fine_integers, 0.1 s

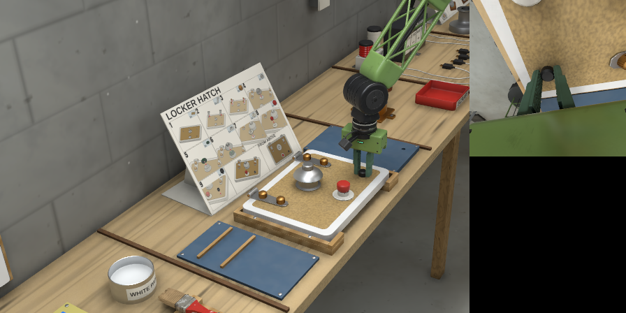R 896 92 44, 0 0 -100, 67 -74 0, 22. Base. Camera 1587 1500 979, -20 -85 -48, -96 27 -7
89611,9197,4395,-29280,-11295,-4,2219,0,0,0

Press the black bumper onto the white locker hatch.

89614,9197,3349,-29280,-11293,18,9,7,8,0
